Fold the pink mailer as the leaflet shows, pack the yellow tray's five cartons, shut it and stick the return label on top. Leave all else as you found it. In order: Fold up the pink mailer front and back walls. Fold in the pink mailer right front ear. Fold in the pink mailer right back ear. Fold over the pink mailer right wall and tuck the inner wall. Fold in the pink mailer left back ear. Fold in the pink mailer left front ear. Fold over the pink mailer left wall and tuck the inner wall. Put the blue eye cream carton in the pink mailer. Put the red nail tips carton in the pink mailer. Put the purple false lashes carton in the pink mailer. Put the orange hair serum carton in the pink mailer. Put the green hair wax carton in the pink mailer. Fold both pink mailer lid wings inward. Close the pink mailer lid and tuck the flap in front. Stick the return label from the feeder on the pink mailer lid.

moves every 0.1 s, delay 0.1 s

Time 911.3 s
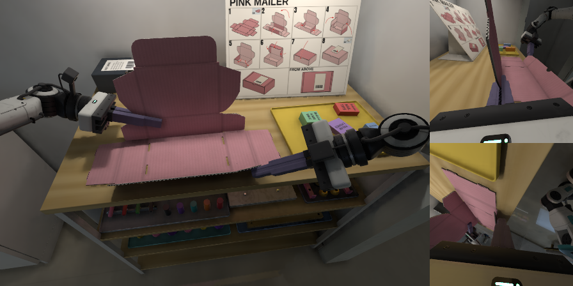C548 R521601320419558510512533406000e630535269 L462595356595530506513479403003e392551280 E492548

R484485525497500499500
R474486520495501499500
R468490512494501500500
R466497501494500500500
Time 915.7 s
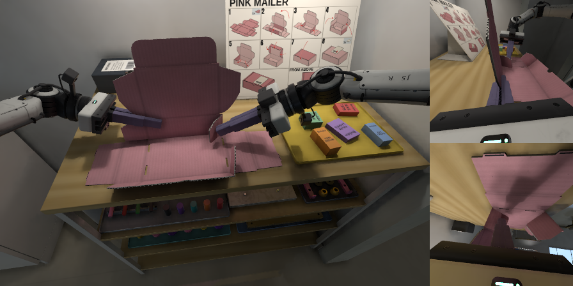C548 R499598350417555508491501400000e608533298 L462595355595530506512479403003e393551281 E492548

R485503513500505502500
R497501503500501500500
R514497490500495498500
R529496483500491497500
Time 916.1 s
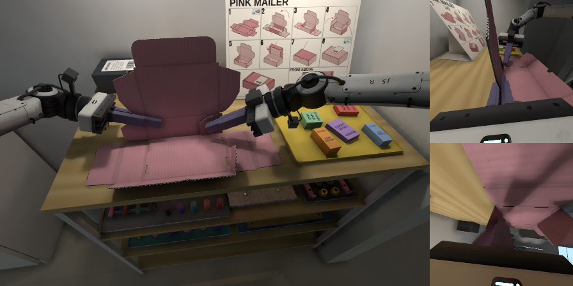C548 R494599353416554511487500401000e604535301 L462595355595530506513479403003e392551280 E492548

R539497489500489496500
R541499500499488496500e509499492
R533499503499492497500e505497495
R524497498500497499500
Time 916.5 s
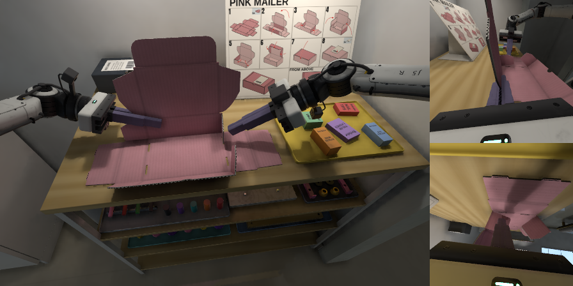C548 R512596350419558498503500400000e610533296 L462594355595530506513479403003e392550280 E492548

R526492488502502501500
R533487479502506503500
R537483473502508504500
R535484473503507504500
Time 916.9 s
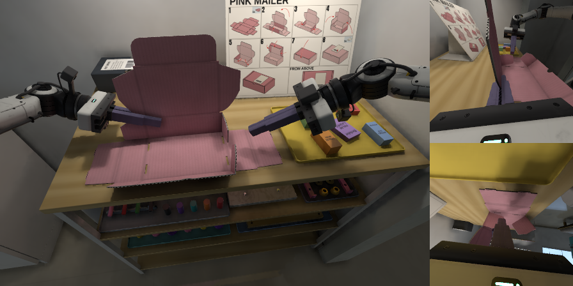C548 R523592344417556504497503400000e619532286 L462594355595530506513479403003e392550280 E492548

R521491483502504503500
hold
R500500500499499500500
hold
